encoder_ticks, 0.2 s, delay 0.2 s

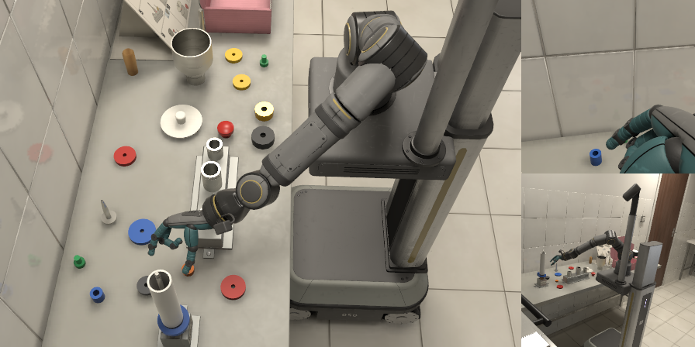R joints -96 47 -47 101 111 -11 0, 436 443 177, 33 66 -68, 89 -46 -1, 42, tips 12 1 105, 12 76 106, 5 36 62. Torso joints 576. Base. Camera 245 921 1214, 3 -54 -84, -100 -4 0
958,2584,1515,3192,3315,1918,2050,42,12,1,105,12,76,106,5,36,62,576,0,0,2048

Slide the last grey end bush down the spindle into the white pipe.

1009,2776,1532,3128,3379,1897,2165,43,12,2,105,12,76,106,5,37,62,576,0,0,2048
